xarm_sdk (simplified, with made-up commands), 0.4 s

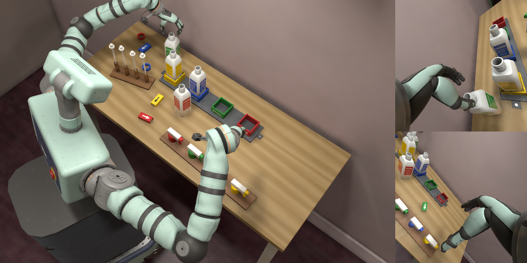R 471 -300 331, 0 0 -100, 91 42 0, 81, tips 13 -10 103, 18 89 104, 3 90 105. L 603 341 204, 0 -1 -100, -87 50 0, 46, tips 13 -10 105, 20 -68 105, 5 -68 105. Base. Camera 75 -755 1385, 27 45 -85, 86 -51 0
right.set_servo_cartesian([470.9, -300.4, 330.7, -179.9, 0.2, 114.8])
right.set_gripper_position(850)
right.move_thumb(12.7, -10.4, 103.3)
right.move_index(17.8, 89.1, 104.2)
right.move_middle(3.4, 89.7, 105.3)
left.set_servo_cartesian([603.3, 340.6, 203.8, -180.0, -0.5, -120.0])
left.set_gripper_position(483)
left.move_thumb(12.5, -9.7, 104.8)
left.move_index(20.2, -67.9, 104.8)
left.move_middle(5.4, -68.2, 105.5)
base.move(0.0, 0.0, 0.0)

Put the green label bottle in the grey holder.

right.set_servo_cartesian([470.9, -300.6, 330.7, -180.0, 0.2, 114.8])
right.move_thumb(12.6, -10.3, 103.3)
right.move_index(17.8, 89.0, 104.3)
right.move_middle(3.4, 89.6, 105.3)
left.set_servo_cartesian([610.6, 354.9, 191.1, -180.0, -0.1, -119.8])
left.move_thumb(12.6, -9.8, 104.9)
left.move_index(20.2, -68.1, 104.8)
left.move_middle(5.4, -68.6, 105.0)
